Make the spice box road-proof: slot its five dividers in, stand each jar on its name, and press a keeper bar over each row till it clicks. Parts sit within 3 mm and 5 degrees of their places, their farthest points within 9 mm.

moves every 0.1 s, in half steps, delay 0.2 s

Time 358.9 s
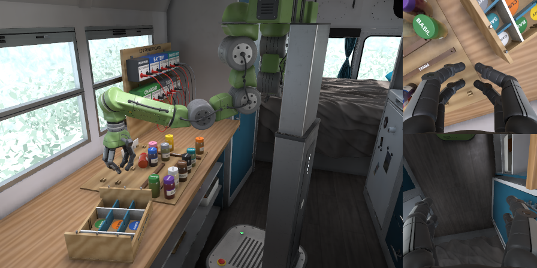C522 R616619684500600500413500550126t518426647i518574647m482574647r482426647e590582617 L422628490500600500424500435016t518516647i518484646m482484647r482515646e496582502

L481498603502534501500
L481498603502536501500
L480498602502536501500
L480500602501534498500
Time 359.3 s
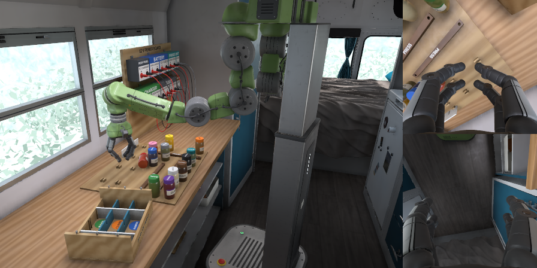C522 R616619685500600500413500550126t518426647i518574647m482574647r482426647e590582617 L417629513500600500410500457016t518516647i518484646m482484647r482516646e492581509

L480502602503534500500
L481504603502536501500
L481504603502536501500
L481506603502534501500
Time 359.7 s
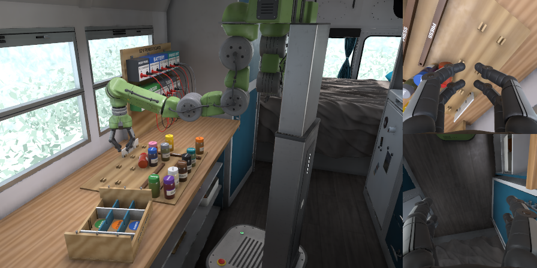C522 R616619685500600500413500550126t518426647i518574647m482574647r482426647e590582617 L413629536500600500402500483016t518516647i518484646m482484647r482516646e485578518

L480512602502534501500
L480516602502534501500
L481524595503532503500
L482536588503526503500
